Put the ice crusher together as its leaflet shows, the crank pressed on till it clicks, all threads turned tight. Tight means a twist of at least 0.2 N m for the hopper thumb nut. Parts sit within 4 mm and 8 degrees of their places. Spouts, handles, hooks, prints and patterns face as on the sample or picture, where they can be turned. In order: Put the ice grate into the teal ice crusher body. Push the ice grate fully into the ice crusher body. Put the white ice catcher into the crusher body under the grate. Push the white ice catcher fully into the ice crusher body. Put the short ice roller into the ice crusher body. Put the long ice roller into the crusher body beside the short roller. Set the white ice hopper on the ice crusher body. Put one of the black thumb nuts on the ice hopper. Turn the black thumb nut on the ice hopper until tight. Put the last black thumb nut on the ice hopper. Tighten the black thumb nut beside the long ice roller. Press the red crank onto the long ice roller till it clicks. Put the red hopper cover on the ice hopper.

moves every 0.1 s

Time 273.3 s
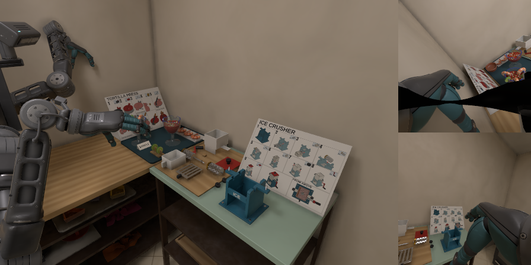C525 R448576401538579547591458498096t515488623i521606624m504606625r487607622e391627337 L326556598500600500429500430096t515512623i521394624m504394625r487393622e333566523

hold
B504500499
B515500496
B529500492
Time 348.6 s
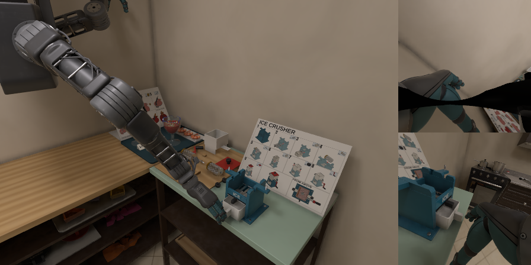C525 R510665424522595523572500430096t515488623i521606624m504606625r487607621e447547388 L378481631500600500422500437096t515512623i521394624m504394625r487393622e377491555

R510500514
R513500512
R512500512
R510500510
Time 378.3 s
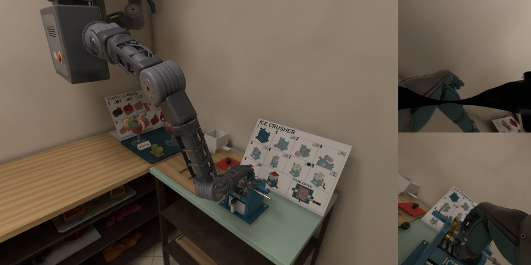C525 R538640434544579543553438558050t515514624i521580625m504579625r488579621e474537407 L413481666500600500423500437096t515512623i521394624m504394625r487393622e413491591

R489481489i500497500
R490483490
R493488494
R496494497
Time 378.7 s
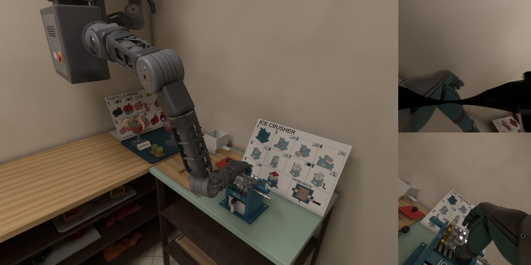C525 R535634430544579543553438558048t515515624i521578625m504578625r488579621e473529404 L413481666500600500423500437096t515512623i521394624m504394625r487393622e413491591

hold
hold
hold
R500498505499498500500t500494500i500506500m500506500r500506500
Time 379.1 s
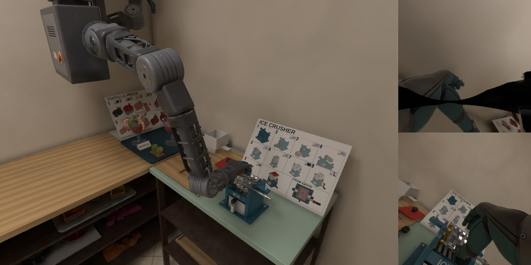C525 R534634430544579543553438558048t515515624i521578625m504578625r488579621e473529404 L413481666500600500423500437096t515512623i521394624m504394625r487393622e413491591

R499495512497496500500t500482500i500518500m500518500r500518500
R498491523494493501500t500474499i500524500m500527500r500524500
R497487533492490501500
R496484541490487501500i500510498r500510500
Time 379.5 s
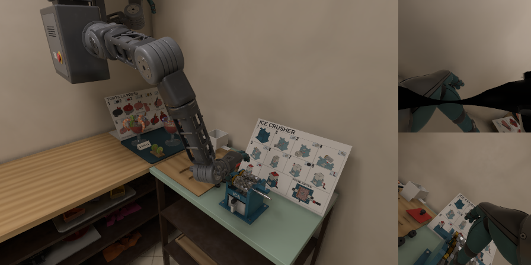C525 R533630441538583541546445569096t515489623i521603625m504605626r488603622e473522403 L413481666500600500423500437096t515512623i521394624m504394625r487393622e413491591

R496483545489486501500r500505500
R495483546489485501500
R495483547489485501500
R495484547490485501500
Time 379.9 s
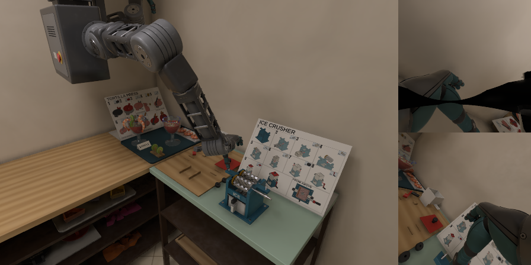C525 R531623460530589533530458586096t515488623i521602625m504606625r488607622e472513402 L413481666500600500423500437096t515512623i521394624m504394625r487393622e413491591

R495486548490485500500
R494490549490484499500
R494492549491484499500
R495495544493486498500
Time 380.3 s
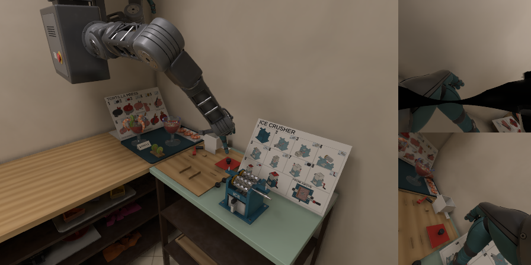C525 R529619478525593528512469594096t515488623i521602625m504606625r488607622e474513403 L413481666500600500423500437096t515512623i521394624m504394625r487393622e413491591

R496498539494488498500
R496499536494488498500
R496500535494488497500
R496500535495488497500
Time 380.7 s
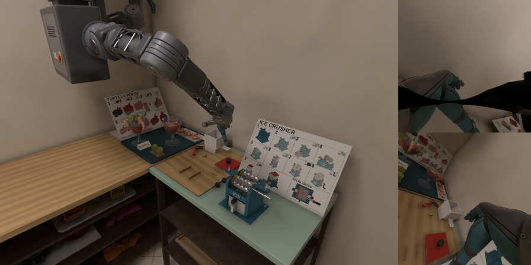C525 R527619495524594523492478597096t515488623i521602625m504606625r488607622e476520405 L413481666500600500423500437096t515512623i521394624m504394625r487393622e413491591

R495501538495487497500e511520514
R495504544494485497500e515524521
R494507551493483496500
R493512553494483496500
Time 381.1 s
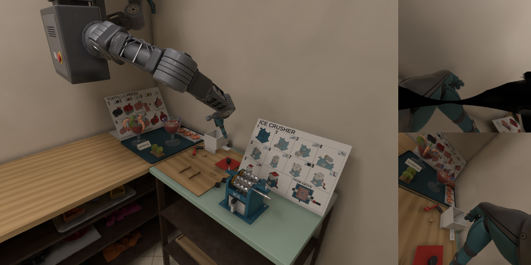C525 R524621514524595521470487594096t515488623i521602625m504606625r488607622e482531414 L413481666500600500423500437096t515512623i521394624m504394625r487393622e413491591

R494515550495483496500
R494518550496483496500
R494520550497483496500
R493522549497483496500
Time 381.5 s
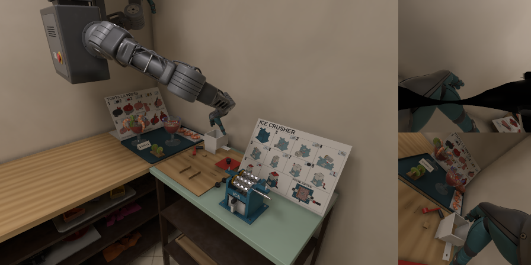C525 R522628535524595522447494584096t515488623i521602625m504606625r488607622e488543431 L413481666500600500423500437096t515512623i521394624m504394625r487393622e413491591

R494521548498483496500
R494520545498485496500
R496517536498488497500
R497511525499491498500
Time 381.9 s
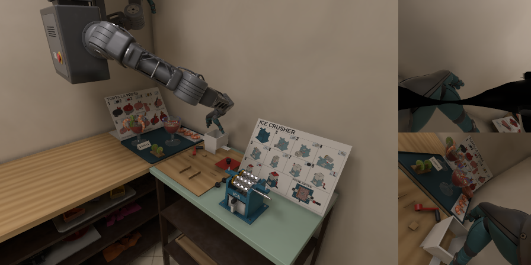C525 R520636552524594524430499572096t515488623i521602625m504606625r488607622e491552451 L413481666500600500423500437096t515512623i521394624m504394625r487393622e413491591

R499506513499495498500
R499503505
hold
hold
hold
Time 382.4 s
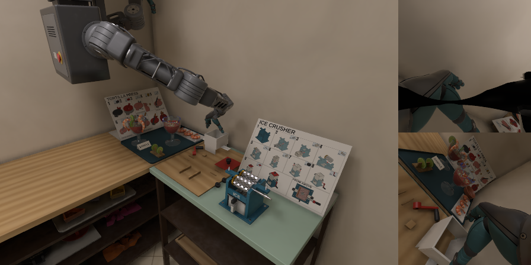C525 R519637555524594524428501570096t515488623i521602625m504606625r488607622e491553456 L413481666500600500423500437096t515512623i521394624m504394625r487393622e413491591

hold
R501505501
R503511502501500501500
R504517504
R504521505
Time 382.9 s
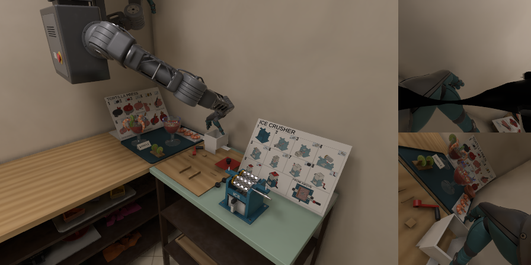C525 R520641555523594525428500570096t515488623i521602625m504606625r488607622e490556459 L413481666500600500423500437096t515512623i521394624m504394625r487393622e413491591

R504519505
R504514504
R503507502i500504499
Ri500504499
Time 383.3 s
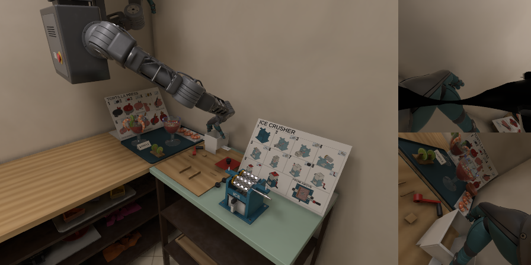C525 R522647557523594525428499570096t515488623i521603625m504606625r488607622e488559464 L413481666500600500423500437096t515512623i521394624m504394625r487393622e413491591

Ri500504499
Ri500501500
hold
hold
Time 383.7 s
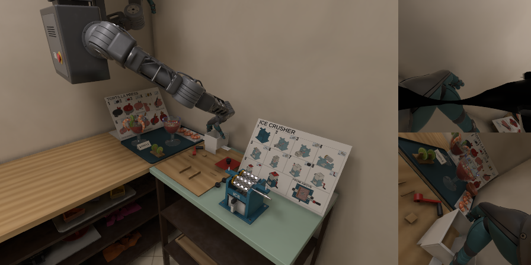C525 R522647557523594525428500570096t515488623i521606624m504606625r488607622e488559464 L413481666500600500423500437096t515512623i521394624m504394625r487393622e413491591

Rt500504501i500495501m500495500r500495500
Ri500495501
Rt500499500i501500500m500495500
Ri500502499m500495500r500496500
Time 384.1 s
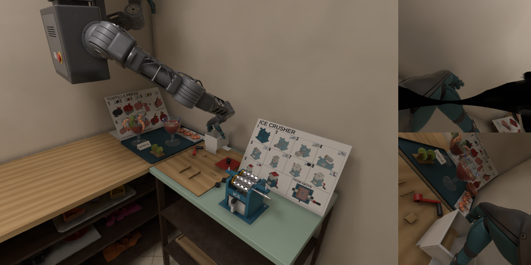C525 R522647557523594525428499570096t515487623i521601626m504601625r488602622e488559464 L413481666500600500423500437096t515512623i521394624m504394625r487393622e413491591

Rt500501500m500495500r500496500
Rm500495500r500496500
Rm500495500r500496500
Rm500495500r500495500
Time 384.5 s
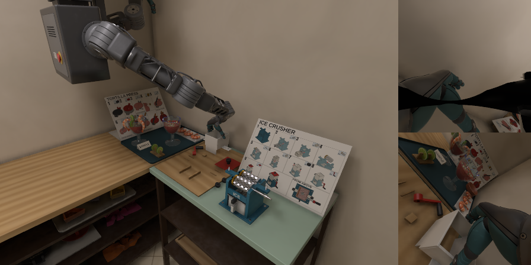C525 R522647557523594525428499570096t515486622i520600626m504596625r488597622e488559464 L413481666500600500423500437096t515512623i521394624m504394625r487393622e413491591

Rt500511503i501502500m501500500r500498500
Rt500518504i500498500m500499500
Rt500524504i500494501m500496500
Rt500523504i500492502m500492500
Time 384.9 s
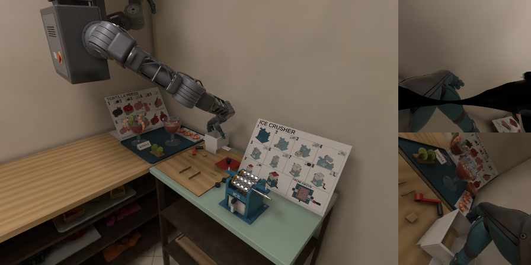C525 R522647557524594525428500570093t515491624i521600626m504598625r488595622e488559464 L413481666500600500423500437096t515512623i521394624m504394625r487393622e413491591

Rm500489500
Rt500519503
Rm500490500
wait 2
R500494500
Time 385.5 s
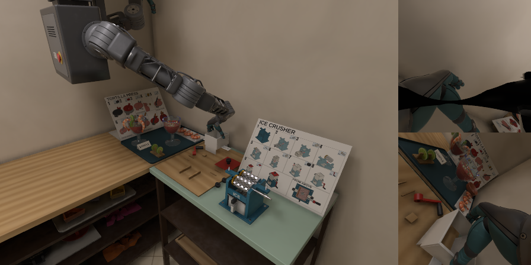C525 R522647557524594524428500570093t515491624i521601626m504598625r488595622e488559464 L413481666500600500423500437096t515512623i521394624m504394625r487393622e413491591

R500484500
R502468499
R503456496
R504454483
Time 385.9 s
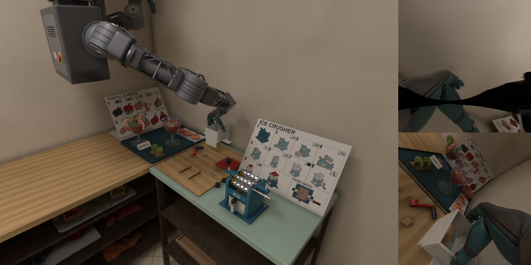C525 R522636556524594525428500570093t515492624i521601626m504598625r488595622e491553458 L413481666500600500423500437096t515512623i521394624m504394625r487393622e413491591

R505458469
R507466457
R508470453
R508473451
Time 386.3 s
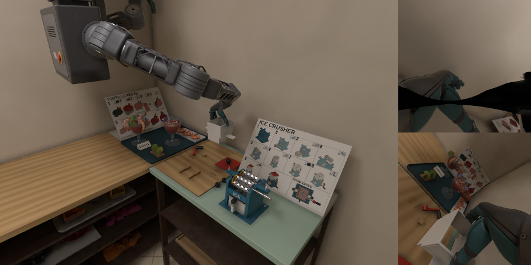C525 R525619538524594525428500570093t515492624i521601626m504598625r488595622e492544440 L413481666500600500423500437096t515512623i521394624m504394625r487393622e413491591

R508474450
R509475450
R509476449
R509479448
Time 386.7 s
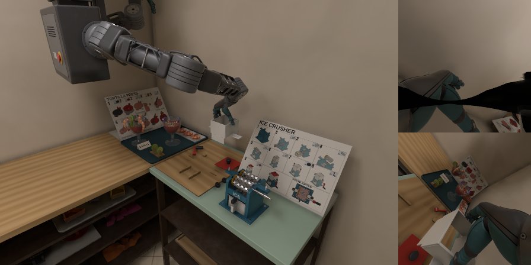C525 R529609517524594525428500570093t515492624i521601626m504598625r488595622e488534424 L413481666500600500423500437096t515512623i521394624m504394625r487393622e413491591

R509484446
R509489445
R510493445t500518503i500491502
R510497444
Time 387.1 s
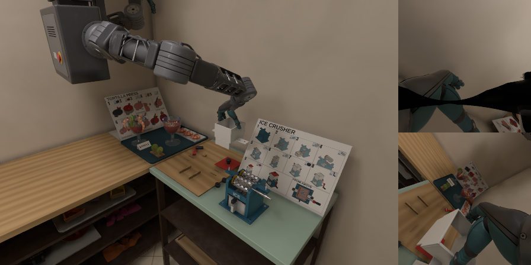C525 R533605494523594525428499570093t515491624i521600626m504598625r488595622e482525412 L413481666500600500423500437096t515512623i521394624m504394625r487393622e413491591

R510499444
R509500443
R509500443
R509500443
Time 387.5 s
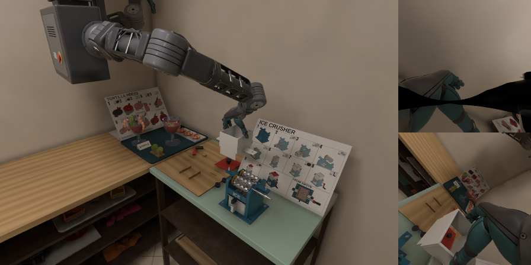C525 R537605470523594525428499570093t515491624i521600626m504598625r488595622e477518406 L413481666500600500423500437096t515512623i521394624m504394625r487393622e413491591

R509501444
R509504446
R509508448
R509513454
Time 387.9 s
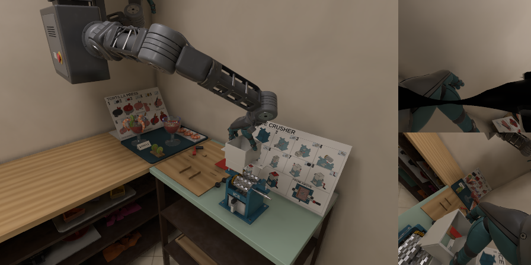C525 R541607447523594525428499570093t515491624i521600626m504598625r488595622e475516404 L413481666500600500423500437096t515512623i521394624m504394625r487393622e413491591

R509517462
R509517475
R508513486
R505507495t499517503
